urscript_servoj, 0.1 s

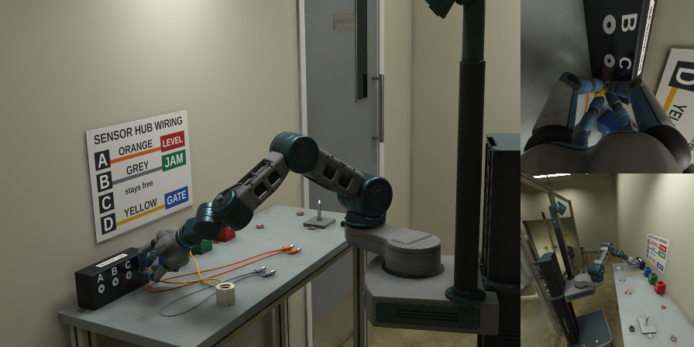R joints 38 -82 49 83 48 11 83, 744 96 64, 77 -27 -58, 16 -80 58, 13, tips 0 -23 156, 14 0 158, 0 9 158, -20 0 157. Torso joints 572. Base. Camera 34 1632 683, 24 -94 -22, -97 -24 -4
servoj([0.6641, -1.4389, 0.8619, 1.4500, 0.8348, 0.1867, 1.4470])
rq_move(234)
set_thumb([0.000, -0.023, 0.156])
set_index([0.014, 0.000, 0.158])
set_middle([0.000, 0.009, 0.158])
set_ring([-0.020, 0.000, 0.157])
set_torso([0.572])
set_base([0.000, 0.000, 0.0000])

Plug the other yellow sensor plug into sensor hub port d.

servoj([0.6646, -1.4395, 0.8602, 1.4512, 0.8317, 0.1886, 1.4458])
rq_move(199)
set_thumb([0.000, -0.032, 0.157])
set_index([0.026, 0.000, 0.157])
set_middle([0.000, 0.026, 0.157])
set_ring([-0.029, 0.000, 0.157])
